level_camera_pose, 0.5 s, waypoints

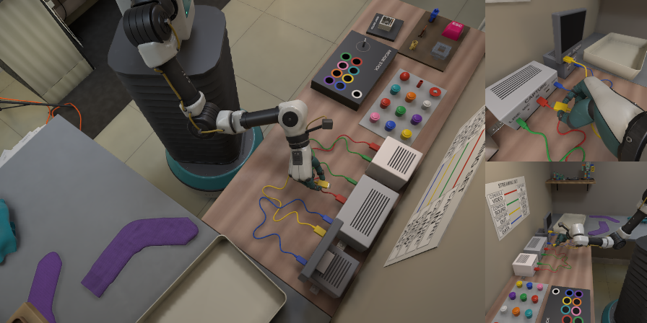R 149 929 347, 54 82 -21, -35 -1 -94, 7, tips 17 31 124, 16 62 125, 7 45 63, -10 43 56, -22 42 51. Base. Camera 1012, -8 91 42, 100 9 0
R537732337554582479465499406007t500500500i500500500m500500500r500500500l500500500 B500500500

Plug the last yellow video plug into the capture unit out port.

R536736326547582466443498418000t500506498i501493498l501499500
